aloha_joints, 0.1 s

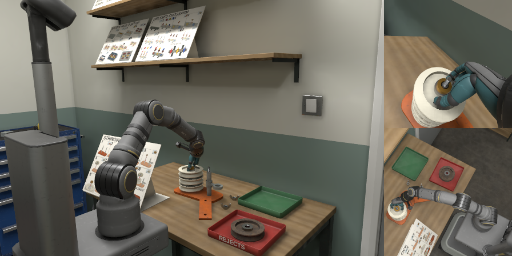R joints -20 40 -13 85 63 32 -48, 596 197 120, -10 33 -94, 94 33 2, 32, tips 13 7 104, 13 68 105, 6 36 61. Torso joints 559. Base. Camera -411 -765 574, 71 68 -18, 68 -73 -2
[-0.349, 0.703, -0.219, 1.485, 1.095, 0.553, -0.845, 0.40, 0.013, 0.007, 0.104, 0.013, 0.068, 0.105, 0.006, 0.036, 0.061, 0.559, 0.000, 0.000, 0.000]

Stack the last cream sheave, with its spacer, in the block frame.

[-0.349, 0.702, -0.219, 1.484, 1.095, 0.553, -0.845, 0.40, 0.013, 0.007, 0.104, 0.013, 0.072, 0.105, 0.006, 0.036, 0.063, 0.559, 0.000, 0.000, 0.000]
